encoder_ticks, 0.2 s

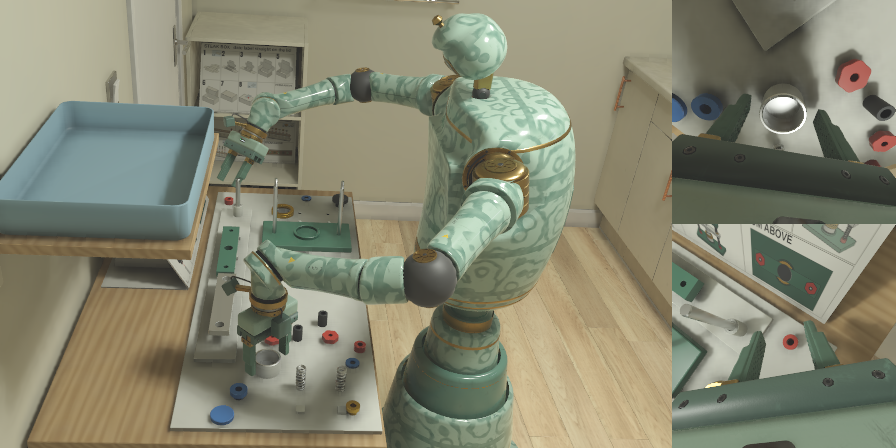R joints 80 54 -83 82 -98 54 -39, 614 -282 82, 43 44 -79, 71 -70 0, 48. L joints 86 60 -93 91 113 -93 14, 491 379 40, -1 0 -100, -71 -71 1, 76. Torso joints 347. Base. Camera 474 1469 964, -7 -86 -50, -100 5 7
2954,2666,1106,2977,934,2668,1601,48,3027,2736,987,3080,3331,988,2203,76,347,0,0,2048

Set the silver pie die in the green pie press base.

2954,2666,1106,2977,934,2668,1601,48,3026,2735,987,3077,3330,989,2201,41,347,0,0,2048
